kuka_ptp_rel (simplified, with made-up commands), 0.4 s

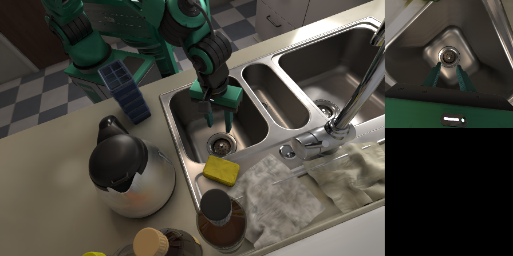R joints -76 42 6 89 7 49 75, 387 596 771, 0 0 -100, 1 -100 0, 50. Camera 711 769 1321, -43 -37 -82, -44 88 -17

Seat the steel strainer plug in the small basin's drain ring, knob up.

PTP_REL {A1 -0.93, A2 -5.33, A3 -1.27, A4 -3.34, A5 -0.59, A6 8.67, A7 0.13}
